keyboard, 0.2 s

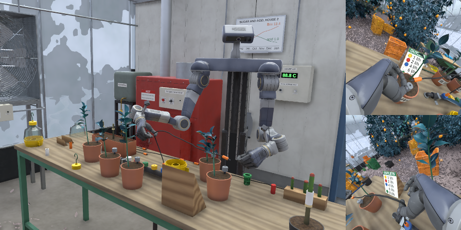R -84 376 1428, 77 54 -35, -42 0 -91, 15, tips 15 25 108, 17 67 108, 6 43 74, -10 40 66, -21 39 60. L 310 440 1273, -85 44 30, 33 0 94, 0, tips 20 -40 105, 20 -50 104, 6 -45 63, -10 -43 56, -22 -42 50. Base. Camera 624, 0 18 98, 100 -3 0

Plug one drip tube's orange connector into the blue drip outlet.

R> a1 x3 thumb 0 1 -2 L> f1 thumb 0 -3 -2 index 0 2 3 little 0 0 1
